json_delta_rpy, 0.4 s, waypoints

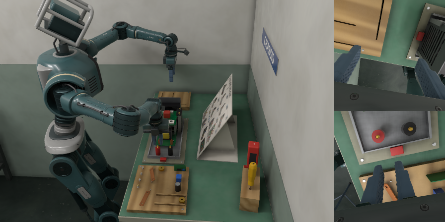R 388 -162 104, 5 11 -99, 97 -23 2, 18. L 524 298 214, 0 0 -100, -24 -97 0, 84. Base. Camera 308 -1383 995, 9 85 -51, 99 -13 -4

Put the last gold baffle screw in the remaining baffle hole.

{"right": {"position": {"x": -74.0, "y": -116.9, "z": -39.8}, "rotation": {"roll": -0.2, "pitch": 0.2, "yaw": 0.0}}, "left": {"position": {"x": 0.0, "y": 0.0, "z": 0.6}}}
